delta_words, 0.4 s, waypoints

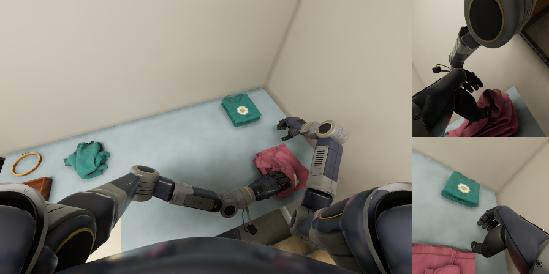R 366 612 403, -12 99 8, -9 -9 99, 40, tips 15 19 124, 21 75 125, 4 74 125, -13 75 122, -28 76 110. L 297 617 151, 76 58 29, -54 82 -20, 50, tips 15 -14 124, 21 -79 126, 4 -80 126, -12 -79 121, -28 -82 109. Base. Head 0 58. Camera 729, 0 85 53, 100 0 0

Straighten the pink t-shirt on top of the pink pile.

R right 0 close 1t500500500i500500500m500500500r500500500l500500500 L right 65 down 1 away 21 tipaway 0 close 1t500500500i500500500r500500500l500500500 B500500500
